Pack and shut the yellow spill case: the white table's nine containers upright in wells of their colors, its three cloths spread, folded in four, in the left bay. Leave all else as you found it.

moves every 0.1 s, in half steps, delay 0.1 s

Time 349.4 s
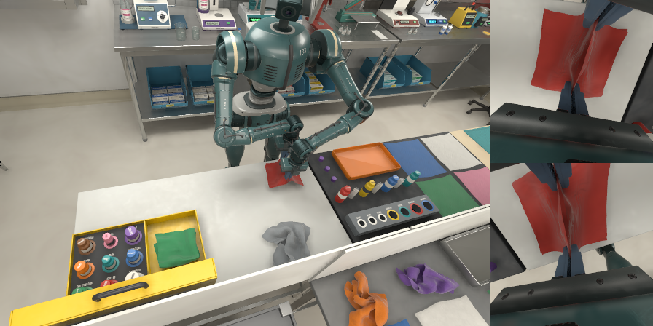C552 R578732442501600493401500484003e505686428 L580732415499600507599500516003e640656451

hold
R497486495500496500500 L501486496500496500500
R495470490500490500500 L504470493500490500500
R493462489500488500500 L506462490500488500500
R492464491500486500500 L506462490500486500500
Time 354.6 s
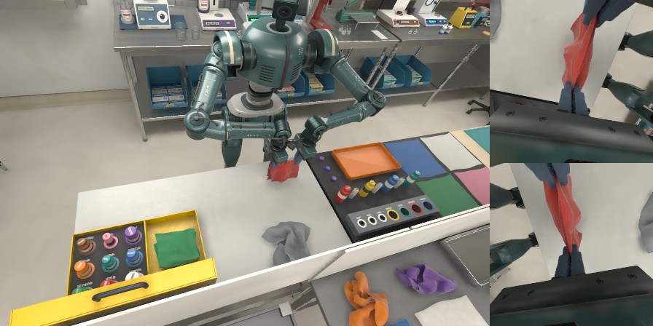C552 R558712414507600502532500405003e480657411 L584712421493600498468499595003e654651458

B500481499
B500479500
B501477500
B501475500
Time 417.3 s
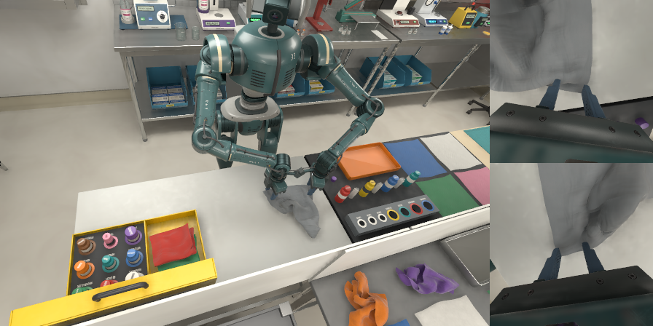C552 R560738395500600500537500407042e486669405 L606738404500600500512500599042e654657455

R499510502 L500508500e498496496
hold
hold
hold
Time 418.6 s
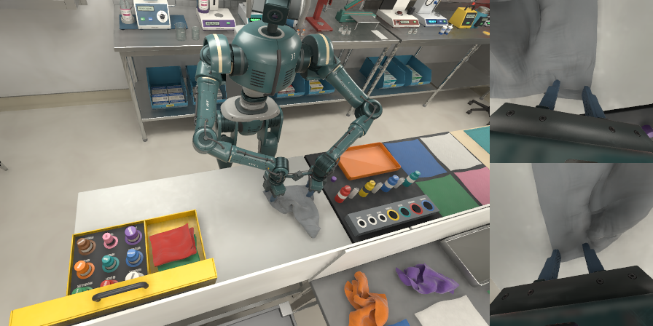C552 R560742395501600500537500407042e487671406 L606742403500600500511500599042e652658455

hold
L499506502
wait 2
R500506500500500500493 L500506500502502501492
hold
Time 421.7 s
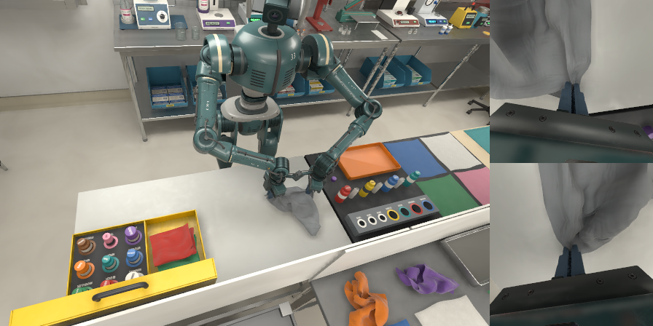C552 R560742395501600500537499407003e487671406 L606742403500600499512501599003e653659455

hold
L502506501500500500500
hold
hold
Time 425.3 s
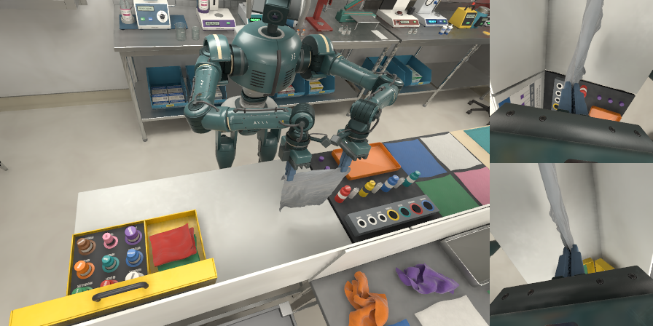C552 R557662363506597477525476406002e485632395 L605662376506597477475524594003e649624445

hold
hold
hold
hold
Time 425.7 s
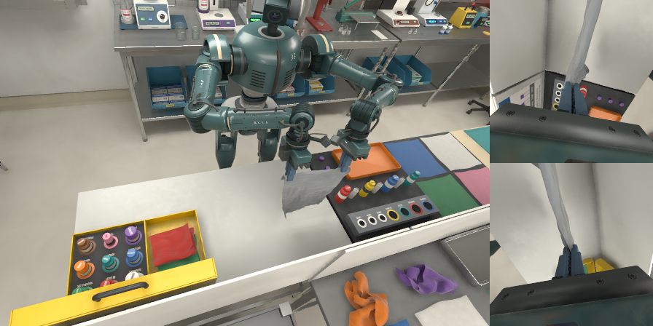C552 R557662363506597477525476406002e485632395 L605662376506597477475524594003e649624445

hold
hold
hold
hold
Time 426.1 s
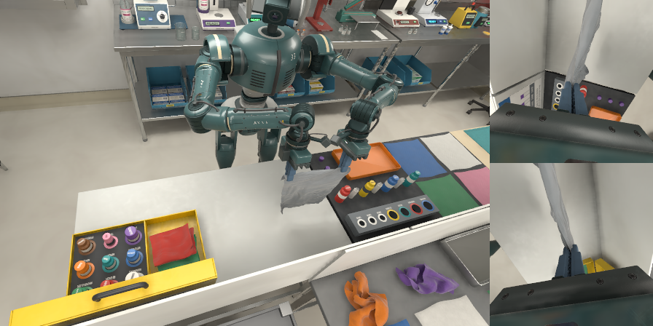C552 R557662363506597477525476406002e485632395 L605662376506597477475524594003e649624445

hold
hold
hold
hold
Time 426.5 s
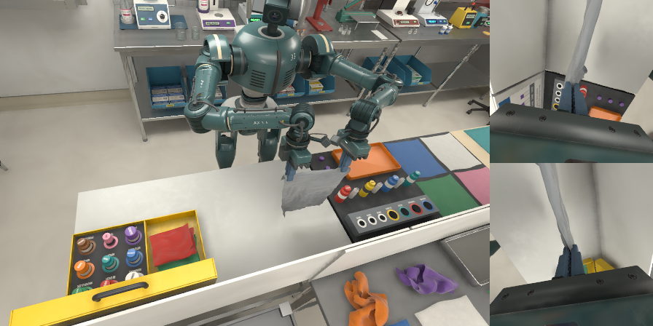C552 R557662363506597477525476406002e485632395 L605662376506597477475524594003e649624445

hold
hold
hold
hold
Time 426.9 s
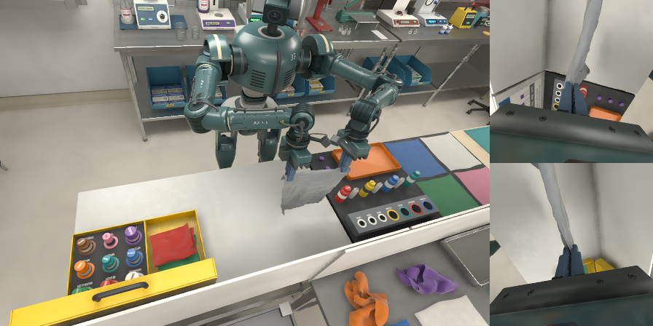C552 R557662363506597477525476406002e485632395 L605662376506597477475524594003e649624445

hold
hold
hold
hold
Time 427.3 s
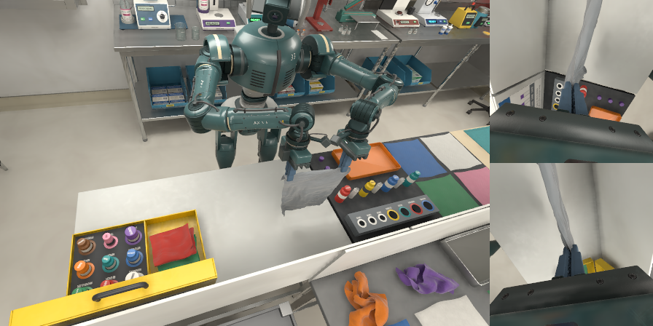C552 R557662363506597477525476406002e485632395 L605662376506597477475524594003e649624445

hold
hold
hold
hold
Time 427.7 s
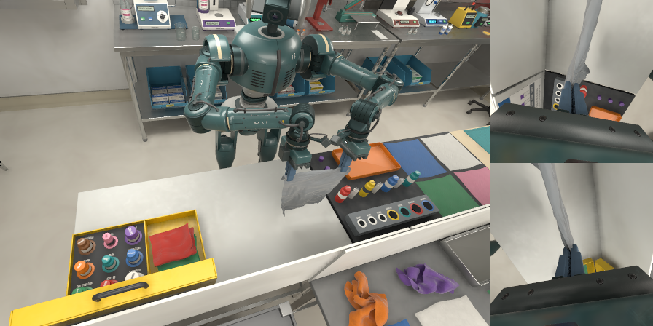C552 R557662363506597477525476406002e485632395 L605662376506597477475524594003e649624445

hold
hold
hold
hold
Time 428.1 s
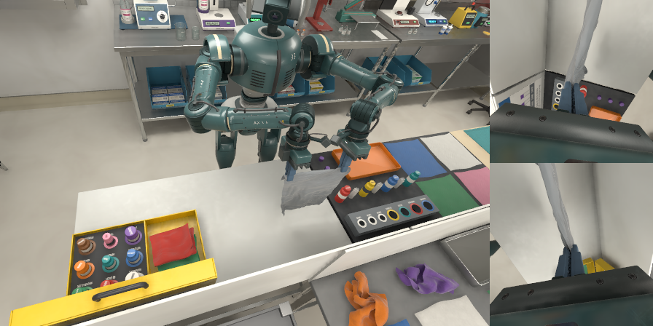C552 R557662363506597477525476406002e485632395 L605662376506597477475524594003e649624445

hold
hold
hold
hold
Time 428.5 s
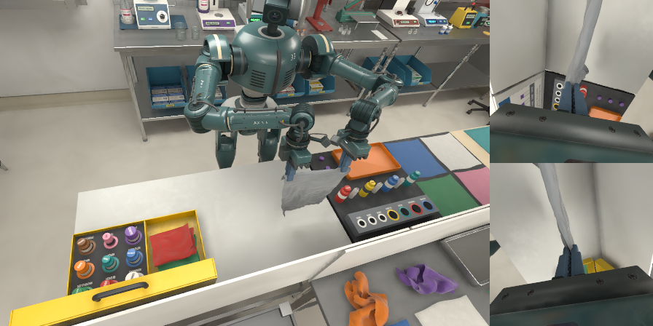C552 R557662363506597477525476406002e485632395 L605662376506597477475524594003e649624445

hold
hold
hold
hold
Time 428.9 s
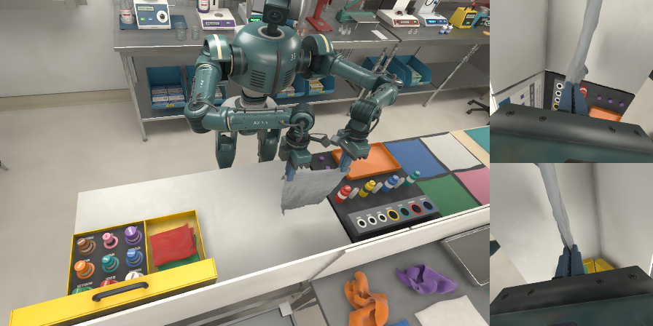C552 R557662363506597477525476406002e485632395 L605662376506597477475524594003e649624445

R496516492 L501514493498500499500
R496530483497500500500 L500528484
R494546474 L498546472498500499500
R493556468497500500500 L497556466496498499500
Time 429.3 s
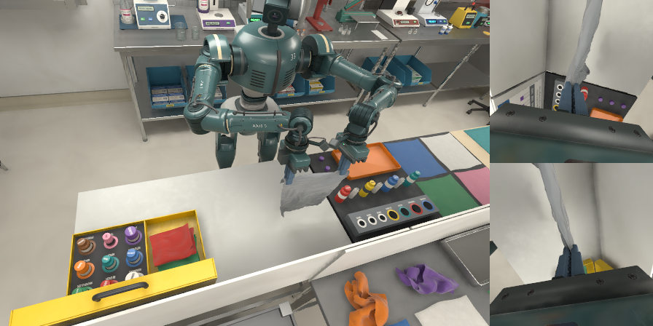C552 R556666361506597476526475407002e484634395 L605666374506597476475525594003e648625445

R492564469497502500500 L495562469
R491566477496502499500e487524502 L494566476497500497500
R491570489 L493568489
R489570501 L493568502
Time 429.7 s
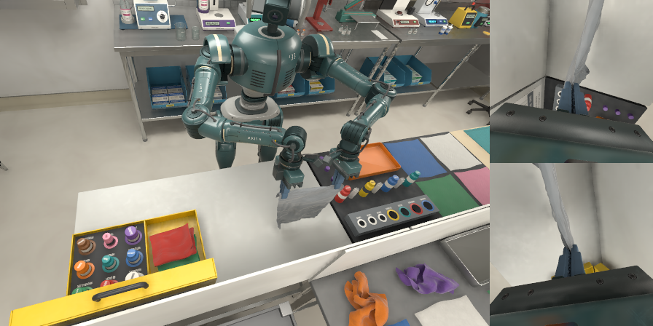C552 R555678356507596474525473407002e483639396 L604678368507596474475527593003e645631442

R489566517 L491566516
R488562529 L491562529
R485554542 L489556541
R484546550 L487548549e522520521
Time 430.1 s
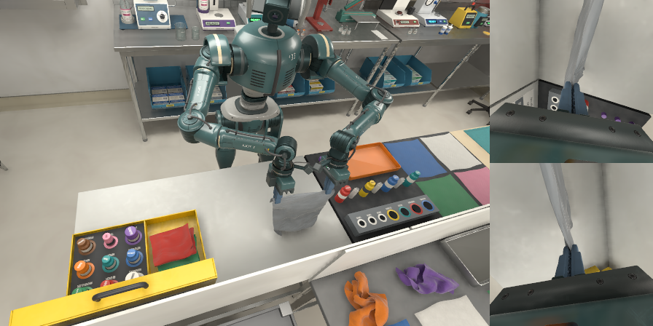C552 R553692360507596474525473407002e479646397 L602691372508596474475527593003e646637442

R483542551 L486544554e523516522
R483542554 L488542555500500500500e520516520
R483542554 L488542555e519516518
R484540552 L488542555e516520519
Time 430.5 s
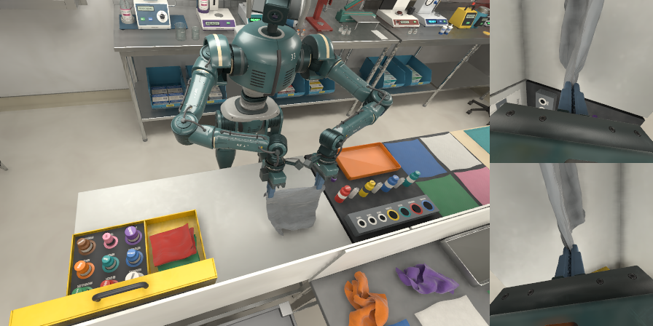C552 R549700371507596474525473407002e473651399 L598701383507596474475527593003e650641446

R484542552502500501500 L488544555502500501500e511524518
R484544552 L489544553503500500500e508524515
R486546551503500503500 L489546553503500500500e507524514
R486546551 L490546552503500500500e507524514
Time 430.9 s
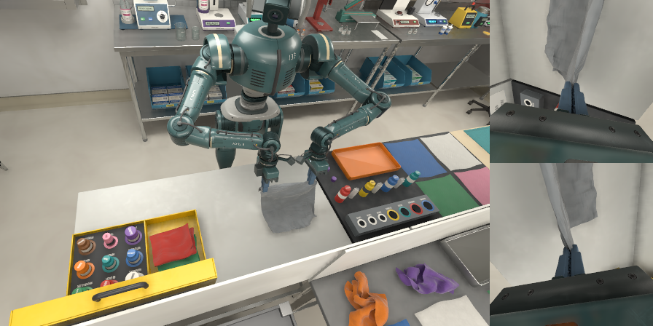C552 R546709382507597475525474407002e468656402 L595709394507596475475526593003e652646450

R486546551 L490546552e507524514
R484548550504500501500 L487546552504500501500
R484548550506500502500 L487548552506500502500
R484548550506500502500 L489550551507500501500
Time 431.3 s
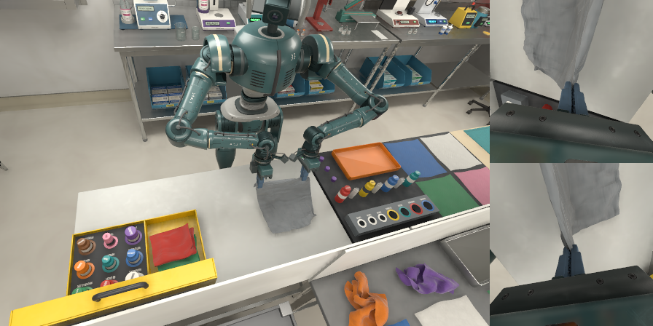C552 R544718392506597477525476406002e466662404 L593718404507597476474525594003e653651452

R486550551507500504500 L489552551507500501500
R484552550510500503500 L489552551509500502500
R486550548510500503500 L490552552510500503500
R486550548510500503500 L489550551513500503500
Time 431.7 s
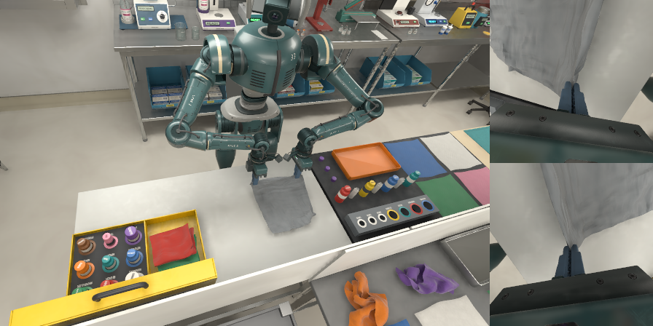C552 R541730403505598483526483405002e464667408 L589730416505598482474518595003e653657455

R486550551516500506500e500518513 L489550551517500504500
R486548548520500507500e502516510 L489548551520500504500
R488536539519500506500e502512507 L492536540519500503500
R491524529515500504500 L494524529515500504500
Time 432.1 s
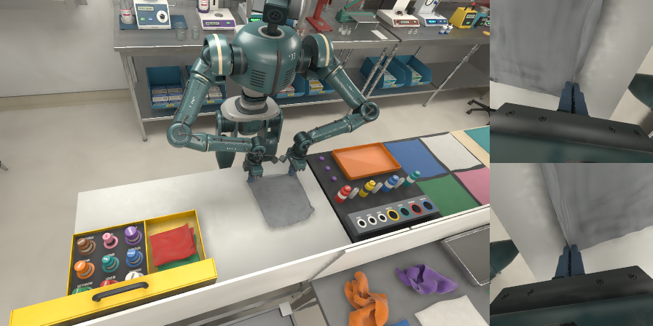C552 R538739414501600495526495404002e464671411 L587740426502600494473506596003e652662457

R496512515 L499512517509500502500
hold
L502504504
hold
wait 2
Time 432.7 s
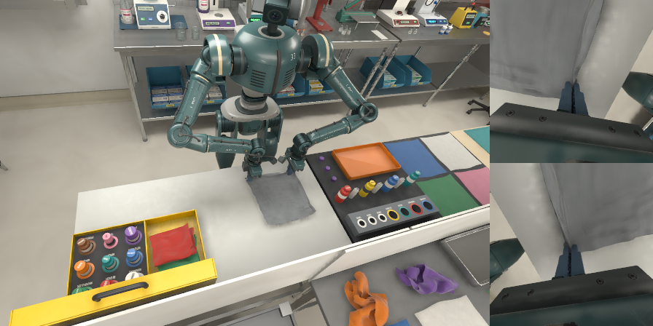C552 R538741416500600499526499403002e464673411 L586741428500600499473501596003e652664457

R497504500 L502504501
hold
R497504503502500501511 L500504503501502498511
R496502507 L501504508
R495502512502500501524 L498502514500500500521
R497500513500500500500 L496500515
R497500516500500500519 L496500515502500501518
